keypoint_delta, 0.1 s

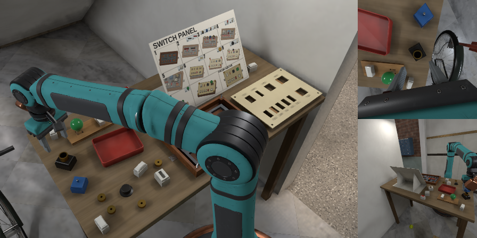R -376 762 625, 0 100 0, -53 0 -85, 59. Base. Camera 1710, 1 72 69, 100 -2 0

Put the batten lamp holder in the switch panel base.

R504484495498501502502501499
